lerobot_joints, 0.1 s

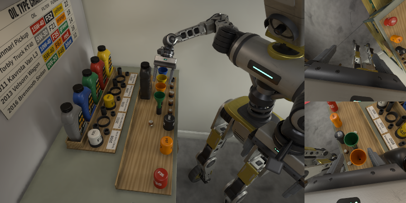R joints 103 136 -116 126 -72 58 -62, 236 -401 178, 48 44 -76, 68 -73 0, 72. L joints 107 59 -82 124 -69 103 -112, 333 216 354, 0 0 -100, 0 -100 0, 110. Torso joints 482. Base. Camera 690 278 812, -36 -62 -69, -86 50 0
{"right_j1.pos": 102.9, "right_j2.pos": 135.7, "right_j3.pos": -116.0, "right_j4.pos": 126.3, "right_j5.pos": -72.4, "right_j6.pos": 58.2, "right_j7.pos": -61.6, "right_grip.pos": 66, "left_j1.pos": 107.3, "left_j2.pos": 59.1, "left_j3.pos": -82.1, "left_j4.pos": 124.0, "left_j5.pos": -69.5, "left_j6.pos": 103.5, "left_j7.pos": -112.0, "left_grip.pos": 100, "t1.pos": 482.0, "forward.pos": 0.0, "left.pos": 0.0, "turn_left.pos": 0.0}

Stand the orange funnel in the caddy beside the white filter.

{"right_j1.pos": 103.0, "right_j2.pos": 135.4, "right_j3.pos": -116.4, "right_j4.pos": 125.8, "right_j5.pos": -72.5, "right_j6.pos": 58.0, "right_j7.pos": -61.8, "right_grip.pos": 66, "left_j1.pos": 107.3, "left_j2.pos": 59.1, "left_j3.pos": -82.1, "left_j4.pos": 124.0, "left_j5.pos": -69.4, "left_j6.pos": 103.5, "left_j7.pos": -112.0, "left_grip.pos": 100, "t1.pos": 482.0, "forward.pos": 0.0, "left.pos": 0.0, "turn_left.pos": 0.0}
